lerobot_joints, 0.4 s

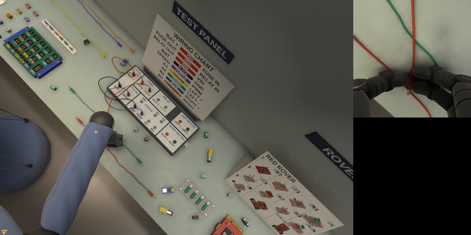R joints 89 65 -110 111 -71 -8 165, 634 -455 3, 0 0 -100, 86 -51 0, 5, tips 0 -17 159, 15 10 161, -15 11 161. Torso joints 720. Base. Camera 619 -747 1277, 28 17 -94, 83 -53 15
{"j1.pos": 89.5, "j2.pos": 64.7, "j3.pos": -110.3, "j4.pos": 110.8, "j5.pos": -70.6, "j6.pos": -7.9, "j7.pos": 165.4, "grip.pos": 3, "thumb_x.pos": 0.0, "thumb_y.pos": -17.1, "thumb_z.pos": 159.1, "index_x.pos": 15.2, "index_y.pos": 10.5, "index_z.pos": 160.7, "middle_x.pos": -15.2, "middle_y.pos": 10.9, "middle_z.pos": 160.6, "t1.pos": 720.0, "forward.pos": 0.0, "left.pos": 0.0, "turn_left.pos": 0.0}

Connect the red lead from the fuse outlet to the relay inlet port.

{"j1.pos": 89.3, "j2.pos": 64.7, "j3.pos": -110.3, "j4.pos": 110.7, "j5.pos": -70.5, "j6.pos": -8.0, "j7.pos": 165.4, "grip.pos": 0, "thumb_x.pos": 0.0, "thumb_y.pos": -11.6, "thumb_z.pos": 156.7, "index_x.pos": 15.2, "index_y.pos": 6.8, "index_z.pos": 158.5, "middle_x.pos": -15.2, "middle_y.pos": 6.4, "middle_z.pos": 158.2, "t1.pos": 719.8, "forward.pos": 0.1, "left.pos": 0.0, "turn_left.pos": 0.0}
